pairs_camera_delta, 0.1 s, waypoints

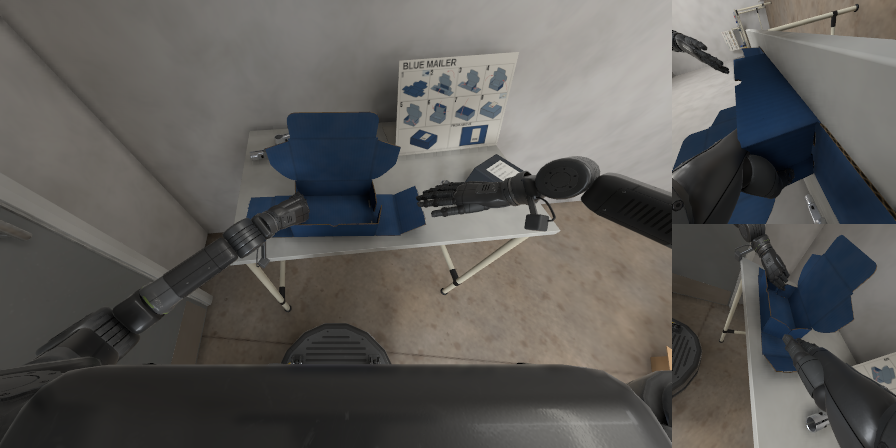R 307 -6 574, 3 55 83, -85 -42 31, 30, tips 56 104 75, 27 144 97, 5 153 102, -17 145 97, -40 123 85. L -120 -68 685, -9 -54 83, -100 6 -7, 0, tips 16 -40 123, 17 -52 125, 6 -45 62, -10 -43 56, -22 -41 51. Base. Head 0 55. Camera 588, 0 -54 -84

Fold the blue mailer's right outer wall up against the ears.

R: position x=+19 y=-8 z=+20 rotation rx=-0.3 ry=+0.2 rz=-0.7 grip=+1 thumb thumb_x=+0 thumb_y=+0 thumb_z=+0 index index_x=+0 index_y=+0 index_z=+0 middle middle_x=+0 middle_y=+1 middle_z=+0 little little_x=+0 little_y=+0 little_z=+0 | L: position x=-1 y=+5 z=+7 rotation rx=-0.4 ry=-0.4 rz=+0.0 grip=+1 thumb thumb_x=+5 thumb_y=-20 thumb_z=-8 index index_x=+4 index_y=+19 index_z=-9 middle middle_x=+0 middle_y=+0 middle_z=+1 ring ring_x=+0 ring_y=+0 ring_z=+0 little little_x=+1 little_y=+1 little_z=+1 | base forward=+0 left=+0 turn_left=+0.0 | head pan=-0.1 tilt=-0.2
